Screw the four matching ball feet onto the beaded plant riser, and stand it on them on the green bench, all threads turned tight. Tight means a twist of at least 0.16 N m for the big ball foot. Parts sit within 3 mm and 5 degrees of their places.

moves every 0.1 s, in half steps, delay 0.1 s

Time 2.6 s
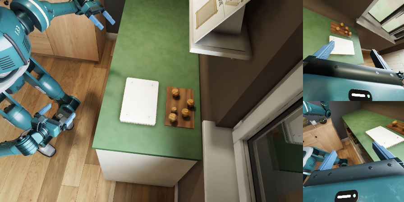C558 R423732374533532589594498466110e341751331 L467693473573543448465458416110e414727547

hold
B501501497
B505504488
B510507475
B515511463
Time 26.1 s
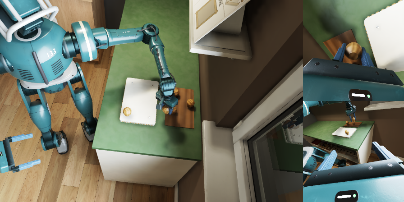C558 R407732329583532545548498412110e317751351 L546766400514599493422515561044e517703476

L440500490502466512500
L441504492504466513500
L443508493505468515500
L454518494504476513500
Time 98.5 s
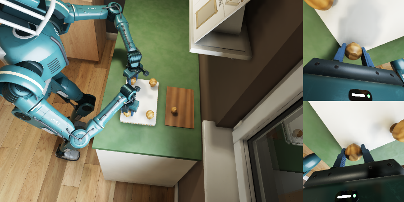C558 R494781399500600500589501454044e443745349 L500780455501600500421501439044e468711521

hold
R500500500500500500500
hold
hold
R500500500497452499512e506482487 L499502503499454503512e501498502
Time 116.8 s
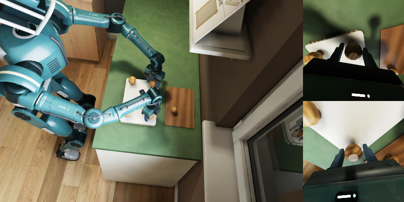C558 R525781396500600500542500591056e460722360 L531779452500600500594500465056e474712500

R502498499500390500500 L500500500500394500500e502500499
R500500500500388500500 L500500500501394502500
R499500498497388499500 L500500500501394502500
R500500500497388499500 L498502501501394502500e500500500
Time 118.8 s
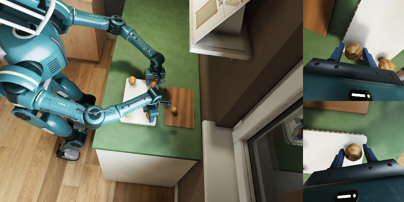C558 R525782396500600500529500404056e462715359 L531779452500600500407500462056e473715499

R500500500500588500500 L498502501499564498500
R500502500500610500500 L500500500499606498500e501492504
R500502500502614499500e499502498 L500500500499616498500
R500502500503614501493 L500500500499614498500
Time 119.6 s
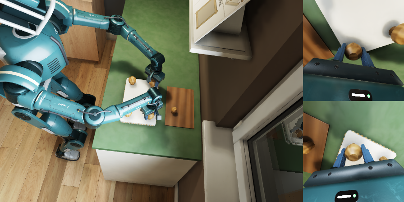C558 R525781396499600499408499462044e461718360 L530779452499600500437499578044e473714499

R501502502502612499500e500502500 L502500499499612498500
R501502502502614499500 L502502499497614499500
R501502502502614499500 L502502499497614499500
R501502502501616497500 L502502499497614499500e503494501
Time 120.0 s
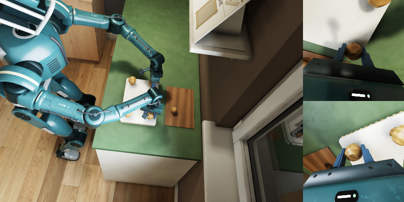C558 R525781396499600499409499542044e461719360 L530779453500600501515499599044e473713499

R501502502502614499500 L501502497497614499500
R503502501502614499500 L501502497497614499500
R503502501502614499500e498504501 L501502497498614501500
R502502499502614499500 L501502497498614501500
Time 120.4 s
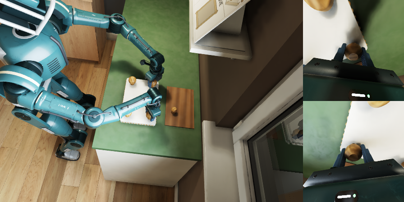C558 R525781396499600499470500595044e460720360 L531779453500600500583499556044e473712500

R502502499502614499500 L501502497498616501500
R500502500502612499500 L499502498498614501500e502494499
R502502499502614499500 L499502498500612500500
R502502499502614499500 L499502498500612500500
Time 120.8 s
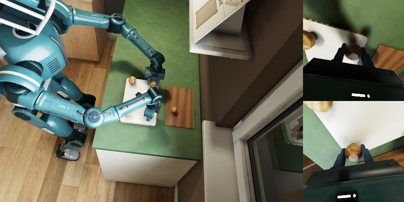C558 R525781396499600499550501587044e460722361 L531779453500600500597500476044e474712500

R502502499504614499500e497506499 L499502498500614500500
R502502499504612499500 L497502499499614498500
R502502499501614497500 L497502499499614498500
R502502499501616497500 L497502499497614499500e501498504
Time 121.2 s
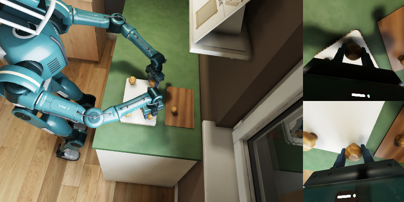C558 R525782396499600500598501521044e460724362 L531780453500600500548500412044e474712499

R502502499501614497500 L497502499498614501500
R502502499501614497500 L497502499498614501500
R500502500499606498500e496508499 L497502499498606501500
R500502500499568498500 L497502499498570501500
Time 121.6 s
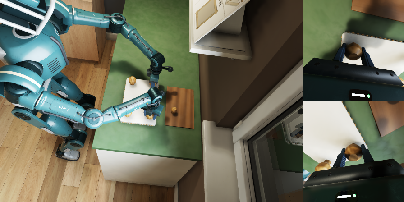C558 R525782396499600500581501442044e459726363 L531780452500600500468500405044e474711499

R500502500499524498500
hold
hold
R500502500499454498512 L498502501498454501512e503496501
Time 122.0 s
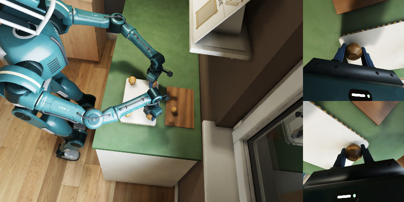C558 R525782396499600500568500427044e459726363 L531780452500600500450500414044e474711499

R500502500499408498500 L498502501498408501500
R500500500497388499500 L500502500498386501500
R502498499497386499500 L500500500501384502500
R500498500498384501500 L500498500501386502500e501498497
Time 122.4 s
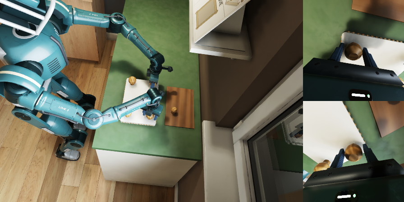C558 R525782396500600500598500481056e459725362 L531780452500600500511500401056e474712500

R499500498498386501500 L500498500500388500500
R500500500500386500500 L501498502500384500500
R501500502500388500500e504486494 L500500500501386502500
R500500500498388501500 L500500500501388502500
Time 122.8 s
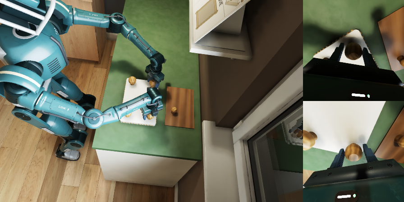C558 R525782396500600500580500560056e460723361 L531780452500600500581500441056e474712500

R499498498498384501500 L500500500500386500500e502498499
R500500500500386500500 L500500500500388500500
R500500500500384500500 L500500500501384502500
R500500500498386501500 L500500500501386502500
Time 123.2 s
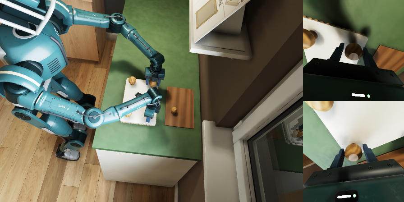C558 R525782396500600500509500600056e460721360 L531780452500600500598500520056e474712500

R500500500498386501500 L500500500500386500500e502498499
R501500502500388500500 L500500500500388500500
R500500500500388500500 L500500500498386501500
R500500500499388498500e504488494 L500500500499386503500
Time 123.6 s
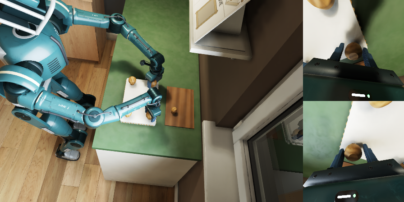C558 R525782396499600500433500574056e461720360 L531780452500600500552500586056e473713500

R500500500499384498500 L500500500501386502500
R500498500498386501500 L500500500501388502500e498502501
R500500500498386501500 L499500498500386500500
R500498500498386501500 L500498500500384500500
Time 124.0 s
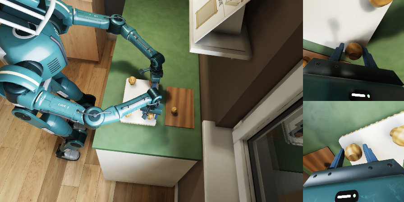C558 R525781396499600500400499500056e461718359 L531780452500600500471500596056e473714500

R500500500500386500500 L500500500501386502500e498498501
R500500500500386500500 L501500502501386502500
R500502500499386498500 L502500499500386500500
R500500500499386498500e503490495 L499500498500386500500
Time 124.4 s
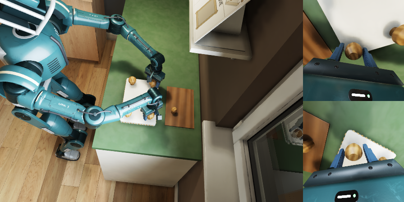C558 R525782396499600500433499426056e461717359 L531779452500600500410500543056e473714500

R500500500498384501500 L500500500500386500500
R500498500498386501500 L500500500500386500500e500502500
R500500500500402500482 L501500502501402502482
R500500500500478500500 L500500500500478500500
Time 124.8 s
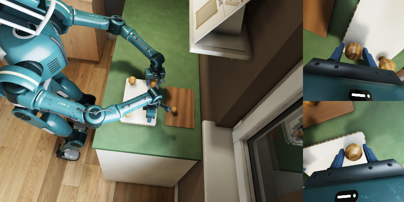C558 R525781396499600499509500400056e462715359 L531779452500600500407500463056e473715499

R500500500500564500500 L499502498500562500500
R500500500502606499500 L500500500499606498500
R500500500502614499500e499502498 L500500500499614498500e503490503
R500500500502614499493 L501500502500614500500
